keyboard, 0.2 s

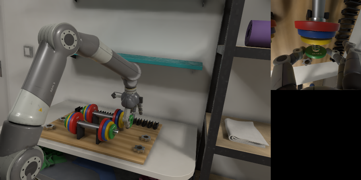R 10 424 1018, 7 97 23, 29 -24 93, 64, tips 0 -45 175, 30 95 176, 0 43 178, -30 95 176. Base. Camera 522, 2 24 97, 100 -9 0

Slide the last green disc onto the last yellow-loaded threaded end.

> a16 w4 x15
